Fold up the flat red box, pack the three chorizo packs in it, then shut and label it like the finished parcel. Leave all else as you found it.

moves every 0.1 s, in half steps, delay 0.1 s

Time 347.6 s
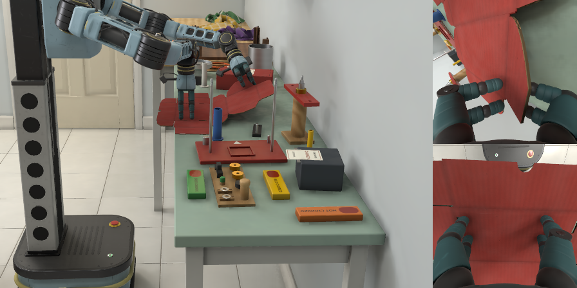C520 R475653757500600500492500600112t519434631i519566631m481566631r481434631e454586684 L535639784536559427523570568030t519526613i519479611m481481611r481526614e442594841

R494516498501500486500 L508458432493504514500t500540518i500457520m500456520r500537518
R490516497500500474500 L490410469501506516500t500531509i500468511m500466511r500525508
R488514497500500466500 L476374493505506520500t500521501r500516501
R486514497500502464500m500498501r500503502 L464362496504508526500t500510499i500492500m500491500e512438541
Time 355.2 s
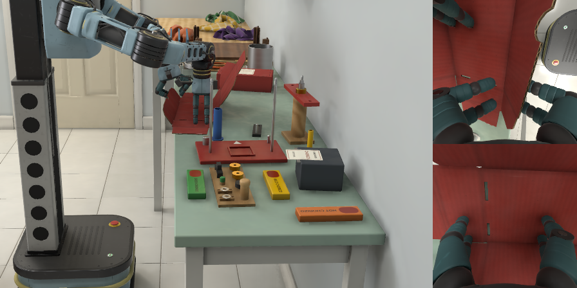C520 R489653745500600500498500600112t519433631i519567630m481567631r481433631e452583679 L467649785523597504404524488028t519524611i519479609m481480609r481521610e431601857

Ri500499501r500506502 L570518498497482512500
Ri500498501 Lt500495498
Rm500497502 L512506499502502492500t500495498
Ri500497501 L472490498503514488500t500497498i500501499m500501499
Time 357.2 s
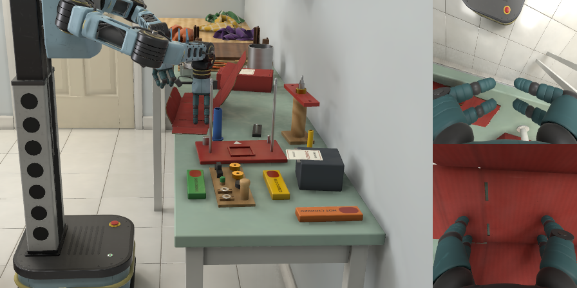C520 R489653745500600500498500600112t519434631i519567630m481566631r481433631e452583679 L452650818511599505459500591024t519520609i519480609m481480609r481520609e413585883

hold
Rr500509503
L512486501502502498500t500509503i500492503m500492503r500509503
R494522498i500492503 L532460508502506498500t500520515i500478518m500478518r500522518e510476503
R494524498t500504502r500510503 L542462503500508500500t500525520i500473521m500472521r500528521
Rm500494503 L539494486500506500500t500519516i500478517m500478517r500522517
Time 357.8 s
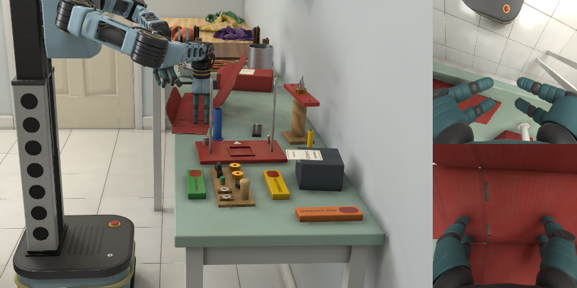C520 R489653745500600500498500600112t519434631i519567630m481566631r481433631e452583679 L454647818511599506460499592038t519528615i519473614m481474614r481527614e414584883

L550514475500504500500m500487508
Ri500492504r500510504 L574500476500506502500t500505503i500495503
Rr500510504 L594484470498514508500
Ri500491504 L597484452495524514500
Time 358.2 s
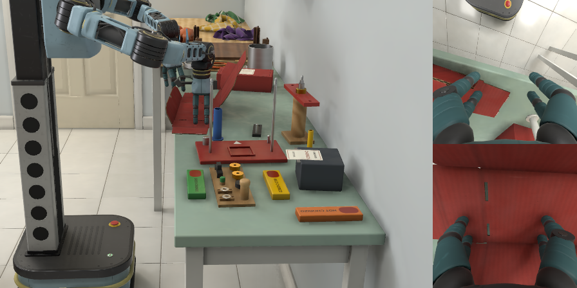C520 R489653745501600500498500600112t519433631i519567631m481566631r481433631e452583679 L465646816510599505465499594079t519548631i519452631m481451631r481549631e423584877

Rr500511504 L581498425495528516500i500498500
R494524496 L554512403495528516500
Ri500491503 L512522399497522510500i500497500
Rt499505502 L469526410
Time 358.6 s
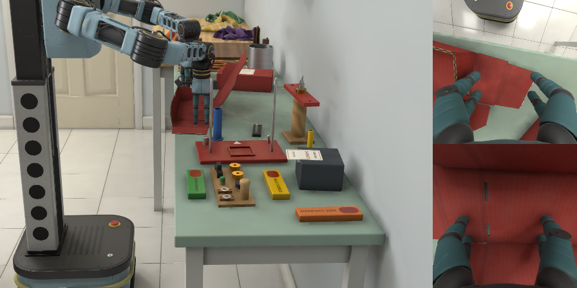C520 R489653745500600500498500600112t519433631i519567631m481566631r481433631e452583679 L477645805501600501479499598080t519549631i519453631m481450631r481549631e433585866

L454522437500502500500e512514475
Rr500511504 L470512472i500497499
Rt500505502 L502496508
Ri500490503m500494502r500511503 L532480542
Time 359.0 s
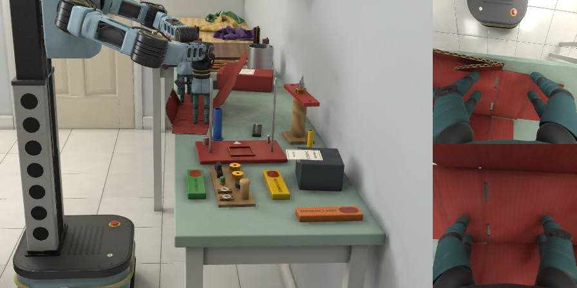C520 R488653745501600500498500600112t518434631i519567631m481566631r481433631e452583679 L473649793500600501483499599083t519549631i519450631m481450631r481549631e437587859

L534466574500494498500
Rr500512503 L516454601500482492500
L515454611501488490500i500501500
L544462607500510492500i500502501
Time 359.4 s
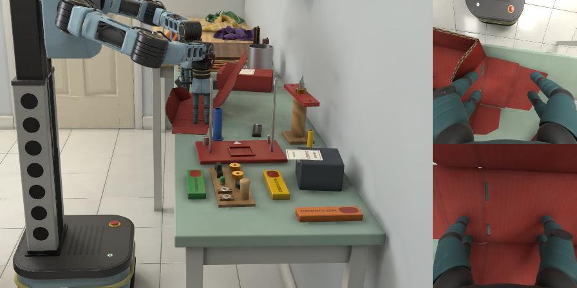C520 R489653745500600500498500600112t518434631i519567631m481567631r481434631e452583679 L477643806502600501477500597084t519549631i519449631m481450631r481549631e430583870

Ri500489503 L587478579500546492500
L626494540501580488500e525482478
Rr500510504 L636502512501596484500
L622500503501592484500
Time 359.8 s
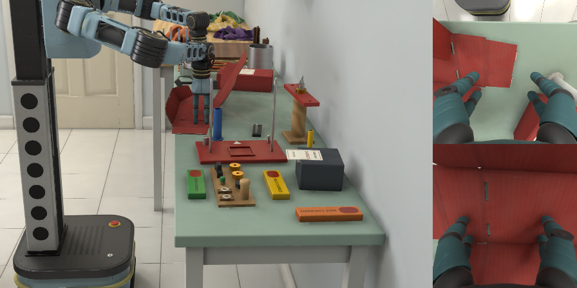C520 R488653745501600500498500600112t518434631i519566631m481566631r481435631e452583679 L489639819507600499500501600082t519549631i519451631m481450631r481549631e430580872

L594510498501566488500
Rt500506502i500490504 L567532486500532492500
Rm500494502 L538552472502508496500
L508558464
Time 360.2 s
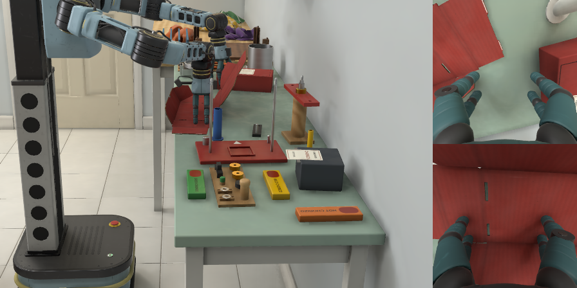C520 R488653745501600500498500600112t518434631i519566631m481566631r481434631e452583679 L508641819512599494542500591082t519549631i519451631m481450631r481549631e437580863

L474538468500496498500
Ri500489504 L443504480498492496500
Rm500493502r500510503 L421482483498482494500
L411480475496472492500e465494552
